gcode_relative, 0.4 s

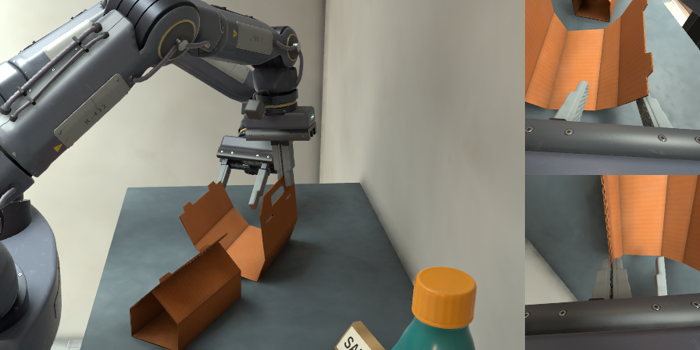R 565 55 135, 10 -7 -99, -80 58 -12, 1. L 498 141 68, -45 -62 -64, -81 59 -1, 60. Base. Camera 209 -1032 581, 26 90 -36, 96 -28 0

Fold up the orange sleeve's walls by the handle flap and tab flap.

T1 G91 G1 X0.0 Y0.0 Z0.0 A0.0 B0.0 C0.0 S0.0
T2 G91 G1 X-1.0 Y-0.7 Z2.5 A0.0 B0.1 C0.0 S20.1
